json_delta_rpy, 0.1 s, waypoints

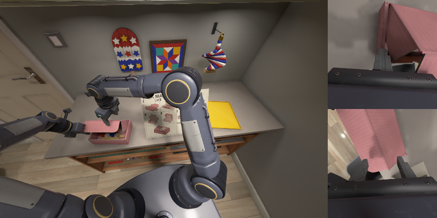R 453 136 220, 10 16 -98, 82 -57 -1, 66. L 489 319 99, 17 -29 -94, -30 -93 22, 0. Base. Head -18 50. Camera 46 -22 701, 61 -20 -77, -31 -95 0

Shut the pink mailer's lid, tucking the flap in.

{"right": {"position": {"x": 13.4, "y": 36.5, "z": -37.6}, "rotation": {"roll": -2.5, "pitch": 0.7, "yaw": 15.0}}, "left": {"position": {"x": 0.2, "y": 1.5, "z": 0.8}}, "base": {"forward": 0.0, "left": 0.1, "turn_left": 0.0}, "head": {"pan": 0.9, "tilt": -0.1}}
